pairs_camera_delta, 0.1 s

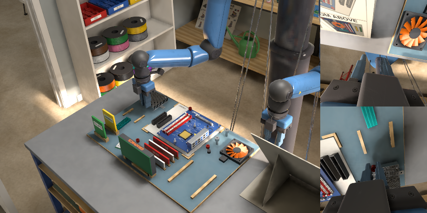R -61 -14 1672, 8 78 62, -66 -43 62, 13. L 413 120 1396, 9 77 63, -71 -40 58, 38. Base. Camera 1088, -9 -77 -63

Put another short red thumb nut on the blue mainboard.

R: position x=+45 y=+2 z=-27 rotation rx=+0.7 ry=+5.8 rz=+4.1 grip=-7 | L: position x=+1 y=+0 z=+0 | base forward=+0 left=+0 turn_left=+0.0
